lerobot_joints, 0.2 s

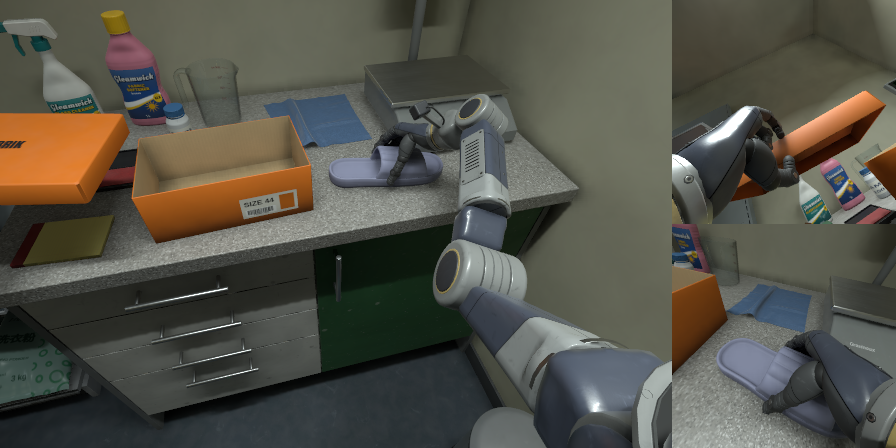R joints 14 63 19 38 25 -72 -19, 725 -284 34, 7 50 -86, 100 -1 7, 84, tips 16 -4 125, 21 95 126, 4 95 125, -13 95 122, -28 103 102. L joints 75 47 -64 71 -11 47 59, 603 392 194, 93 -36 -12, -8 13 -99, 18, tips 19 -23 108, 19 -67 109, 6 -45 63, -10 -43 56, -22 -42 51. Torso joints 569. Camera 112 -19 522, 67 -17 -72, -24 -97 0
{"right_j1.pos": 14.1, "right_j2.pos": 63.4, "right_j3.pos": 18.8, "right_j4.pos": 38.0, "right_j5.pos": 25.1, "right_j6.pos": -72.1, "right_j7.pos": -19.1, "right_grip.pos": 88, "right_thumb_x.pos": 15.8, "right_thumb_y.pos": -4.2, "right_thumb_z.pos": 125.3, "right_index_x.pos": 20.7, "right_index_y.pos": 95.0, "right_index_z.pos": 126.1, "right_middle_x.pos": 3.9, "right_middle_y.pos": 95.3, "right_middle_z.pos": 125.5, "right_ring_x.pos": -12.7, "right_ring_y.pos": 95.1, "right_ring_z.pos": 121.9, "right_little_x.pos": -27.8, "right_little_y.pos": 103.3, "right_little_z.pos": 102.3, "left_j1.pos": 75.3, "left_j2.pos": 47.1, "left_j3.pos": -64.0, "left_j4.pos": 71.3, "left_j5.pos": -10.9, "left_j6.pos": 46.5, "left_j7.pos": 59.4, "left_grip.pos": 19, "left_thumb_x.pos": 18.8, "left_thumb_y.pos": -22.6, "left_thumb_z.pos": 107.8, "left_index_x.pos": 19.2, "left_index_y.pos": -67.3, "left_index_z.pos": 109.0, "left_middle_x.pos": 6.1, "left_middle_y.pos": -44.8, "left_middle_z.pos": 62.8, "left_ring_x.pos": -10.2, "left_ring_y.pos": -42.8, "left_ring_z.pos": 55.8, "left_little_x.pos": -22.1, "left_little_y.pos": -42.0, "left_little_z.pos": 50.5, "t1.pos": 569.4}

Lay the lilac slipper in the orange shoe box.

{"right_j1.pos": 14.0, "right_j2.pos": 63.7, "right_j3.pos": 18.6, "right_j4.pos": 39.1, "right_j5.pos": 24.9, "right_j6.pos": -73.1, "right_j7.pos": -18.3, "right_grip.pos": 70, "right_thumb_x.pos": 15.1, "right_thumb_y.pos": 12.0, "right_thumb_z.pos": 127.7, "right_index_x.pos": 20.2, "right_index_y.pos": 82.2, "right_index_z.pos": 127.0, "right_middle_x.pos": 3.9, "right_middle_y.pos": 91.3, "right_middle_z.pos": 125.5, "right_ring_x.pos": -12.6, "right_ring_y.pos": 91.0, "right_ring_z.pos": 122.3, "right_little_x.pos": -27.7, "right_little_y.pos": 106.4, "right_little_z.pos": 100.9, "left_j1.pos": 75.3, "left_j2.pos": 47.1, "left_j3.pos": -64.0, "left_j4.pos": 71.3, "left_j5.pos": -10.9, "left_j6.pos": 46.6, "left_j7.pos": 59.4, "left_grip.pos": 4, "left_thumb_x.pos": 20.7, "left_thumb_y.pos": -39.8, "left_thumb_z.pos": 100.6, "left_index_x.pos": 20.8, "left_index_y.pos": -50.1, "left_index_z.pos": 99.7, "left_middle_x.pos": 6.1, "left_middle_y.pos": -44.9, "left_middle_z.pos": 62.8, "left_ring_x.pos": -10.6, "left_ring_y.pos": -42.3, "left_ring_z.pos": 55.7, "left_little_x.pos": -21.4, "left_little_y.pos": -41.2, "left_little_z.pos": 51.3, "t1.pos": 569.4}
